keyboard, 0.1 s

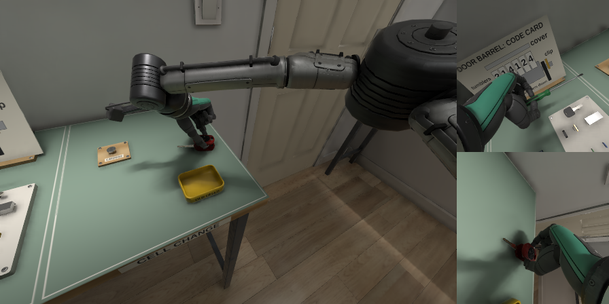R -47 296 381, 42 91 2, -2 -1 100, 19, tips 15 22 124, 16 69 125, 6 45 63, -10 43 56, -22 41 51. L -518 217 185, 27 96 11, 40 0 -92, 2, tips 18 -33 107, 19 -57 108, 7 -44 68, -10 -41 61, -20 -38 55. Base. Head -14 27. Camera 1187, 4 67 74, 100 -6 0

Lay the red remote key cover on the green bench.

R> r1 x15 L> x2
